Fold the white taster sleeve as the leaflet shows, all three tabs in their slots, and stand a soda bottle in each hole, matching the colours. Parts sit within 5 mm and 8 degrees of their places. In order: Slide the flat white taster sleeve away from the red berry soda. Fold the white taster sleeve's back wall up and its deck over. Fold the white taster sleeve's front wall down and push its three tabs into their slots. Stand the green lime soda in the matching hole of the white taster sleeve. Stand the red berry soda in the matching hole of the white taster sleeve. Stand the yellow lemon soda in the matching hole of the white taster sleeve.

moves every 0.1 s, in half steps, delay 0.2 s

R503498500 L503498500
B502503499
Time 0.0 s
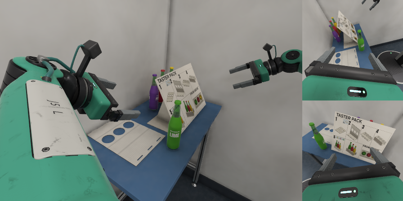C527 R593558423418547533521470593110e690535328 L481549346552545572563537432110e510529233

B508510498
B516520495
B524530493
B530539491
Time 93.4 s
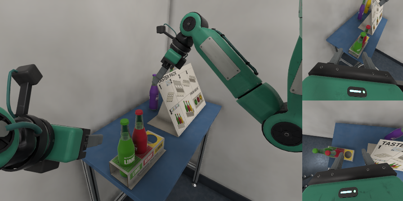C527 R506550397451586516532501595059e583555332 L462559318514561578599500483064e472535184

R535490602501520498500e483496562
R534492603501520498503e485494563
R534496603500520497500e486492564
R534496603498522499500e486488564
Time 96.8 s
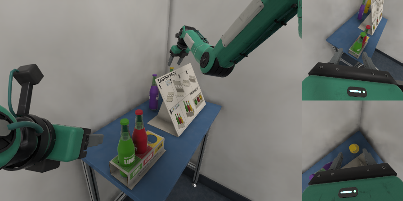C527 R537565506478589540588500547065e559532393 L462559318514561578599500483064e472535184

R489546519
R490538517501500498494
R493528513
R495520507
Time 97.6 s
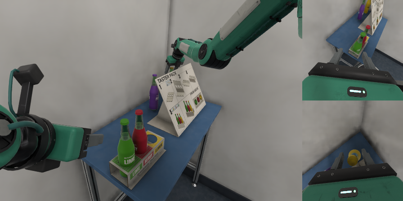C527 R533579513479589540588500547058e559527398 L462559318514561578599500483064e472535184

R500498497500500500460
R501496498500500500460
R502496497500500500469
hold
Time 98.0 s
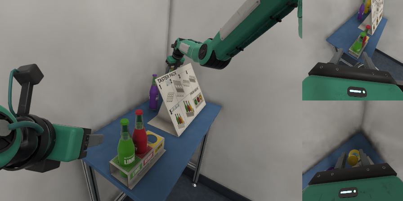C527 R533579513479589540588500547031e559527398 L462559318514561578599500483064e472535184

hold
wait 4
R501482498
R501468498
R497444500
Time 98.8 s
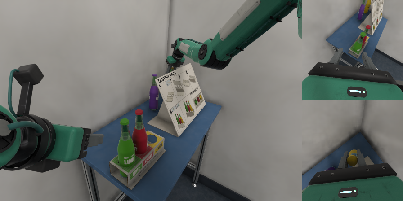C527 R533579513479589540588500547027e559527398 L462559318514561578599500483064e472535184

R495428497
R488410496502498501500e491488509
R479406495502496501500e488484513
R467406491500492500500
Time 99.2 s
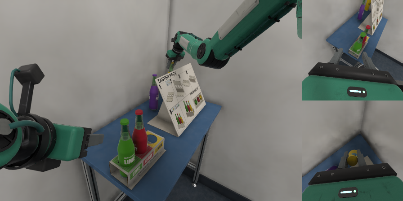C527 R532568513479589540588500547027e557526398 L462559319514561578599500483064e472535184

R454412485500488500500
R444422475500484500500
R435432463500482500500
R430444450502482501500
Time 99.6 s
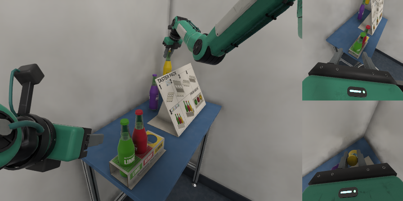C527 R524550511476589538585500553027e553523400 L462559319514561578599500483064e472535184

R429454441502480501500
R430466433500480500500e474510474
R434472428500480500500
R438482421500480500500
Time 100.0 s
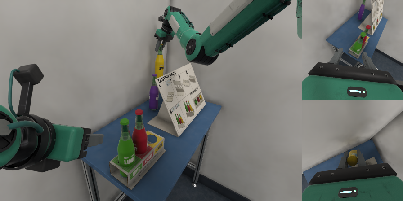C527 R509540501471589535577500564027e546523397 L462559318514561578599500483064e472535184

R439486417500480500500
R441490414500480500500
R447492413500480500500e483524456
R451496411499480502500e488526455
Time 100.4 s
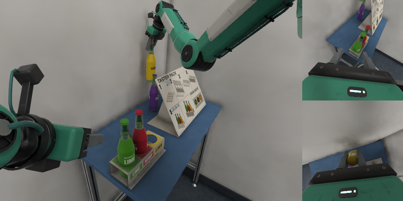C527 R495537485467589530567500575027e541527389 L462559318514561578599500483064e472535184

R455498409499480502500e489524450
R460502405500480500500e490524446
R463504404500480500500e492524445
R467506402500480500500e496526443
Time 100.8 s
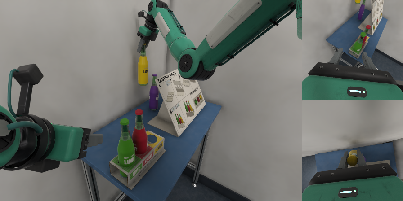C527 R483538464462589524553500585027e537534376 L462559318514561578599500483064e472535184

R472506401500480500500e499524443
R480508402500480500500e505526442
R485510401499480502500e508524441
R490514401499480502500e512526439
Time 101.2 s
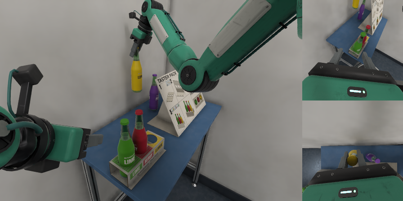C527 R477540446459589519542500591027e537538366 L462559318514561578599500483064e472535184

R493516399500480500500e517524438
R501518400500480500500e523524438
R510518401500480500500e528524437
R518520402500480500500e534524438
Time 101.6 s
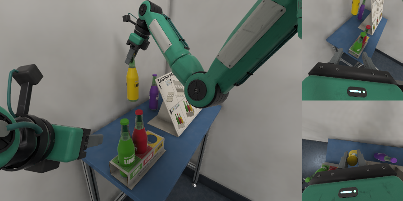C527 R474544424457589513528500596027e540544353 L462559318514561578599500483064e472535184

R523522406500482500500e540522438
R532524407498482499500e547520438
R540526413498482499500e567522455
R548528419500482500500e587524469
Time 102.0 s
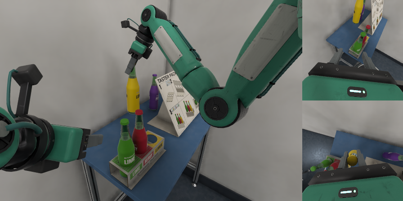C527 R477549404455589507515499599027e547549338 L462559318514561578599500483064e472535184

R558530423500484500500e587520461
R560528430500486500500e577512452
R559526439498488499500e568506450
R553522450498490499500e559502456
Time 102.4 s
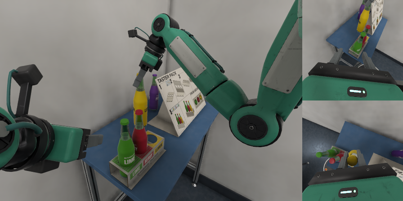C527 R488556385454589501501499600027e568554325 L462559318514561578599500483064e472535184

R542516461e547500465
R525508479500498500500
hold
hold
